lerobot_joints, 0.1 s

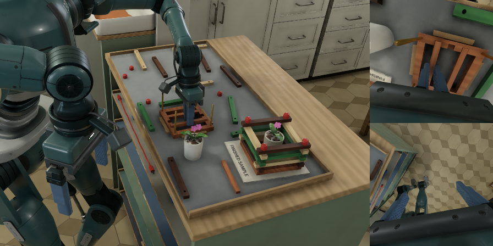R joints -14 129 20 117 -54 75 -145, 367 -311 290, 0 0 -100, 0 -100 0, 110. L joints 65 63 -86 119 -110 72 98, 388 236 40, 9 -10 -99, -63 76 -13, 11. Torso joints 436. Base. Camera 651 -709 781, -22 76 -61, 95 31 5
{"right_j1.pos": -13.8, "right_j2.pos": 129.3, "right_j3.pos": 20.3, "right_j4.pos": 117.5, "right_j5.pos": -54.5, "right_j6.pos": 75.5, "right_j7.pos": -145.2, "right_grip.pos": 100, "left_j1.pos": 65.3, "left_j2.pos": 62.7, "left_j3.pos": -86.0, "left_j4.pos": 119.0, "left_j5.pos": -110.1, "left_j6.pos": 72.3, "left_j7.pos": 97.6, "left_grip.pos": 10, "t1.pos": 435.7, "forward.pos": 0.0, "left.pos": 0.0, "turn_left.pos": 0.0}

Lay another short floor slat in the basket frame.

{"right_j1.pos": -13.7, "right_j2.pos": 129.3, "right_j3.pos": 20.3, "right_j4.pos": 117.5, "right_j5.pos": -54.5, "right_j6.pos": 75.5, "right_j7.pos": -145.2, "right_grip.pos": 100, "left_j1.pos": 66.7, "left_j2.pos": 57.6, "left_j3.pos": -87.0, "left_j4.pos": 115.7, "left_j5.pos": -109.1, "left_j6.pos": 79.4, "left_j7.pos": 99.0, "left_grip.pos": 0, "t1.pos": 435.8, "forward.pos": -0.2, "left.pos": 0.0, "turn_left.pos": 0.0}
